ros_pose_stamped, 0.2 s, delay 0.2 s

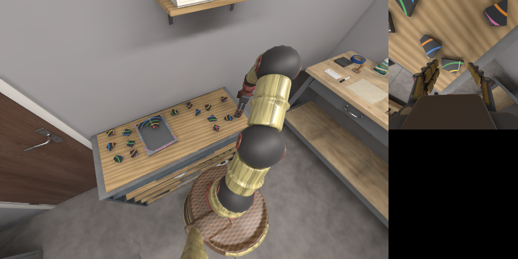R 478 -417 58, 0 1 -100, 73 -69 0, 81. Base. Camera 38 156 870, 46 -23 -86, -44 -90 0
pose: {position: {x: 0.4778, y: -0.4173, z: 0.0584}, orientation: {x: -0.919, y: -0.395, z: -0.003, w: 0.003}}
gripper: {position: 0.0812}
base: {forward: 0.0000, left: 0.0000, turn_left: 0.000}

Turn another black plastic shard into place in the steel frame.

pose: {position: {x: 0.4771, y: -0.4176, z: 0.0481}, orientation: {x: -0.917, y: -0.399, z: 0.000, w: 0.001}}
